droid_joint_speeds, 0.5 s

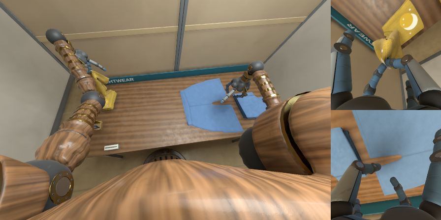R joints 88 53 -83 90 53 -96 -33, 547 -658 188, 0 0 -100, 87 50 0, 45, tips 0 -33 179, 146 0 157, 0 32 179, -146 0 158. L joints 9 52 18 65 -10 -105 -29, 860 474 331, 17 0 -98, -98 8 -17, 0, tips 0 12 174, 116 0 177, 3 -7 172, -116 0 177. Torso joints 545. Base. Camera 100 -12 969, 44 -7 -89, -16 -99 0

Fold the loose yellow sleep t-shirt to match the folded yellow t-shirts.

[0.00, 0.00, 0.00, 0.00, 0.00, 0.00, 0.00, 0.76, 0.000, 0.000, 0.000, 0.000, 0.000, 0.000, 0.000, 0.000, 0.000, 0.000, 0.000, 0.000, 0.00, 0.00, 0.00, 0.00, 0.00, 0.00, 0.00, 1.00, 0.000, 0.000, 0.000, 0.000, 0.000, 0.000, 0.000, 0.000, 0.000, 0.000, 0.000, 0.000, 0.000, 0.000, 0.000, 0.000]
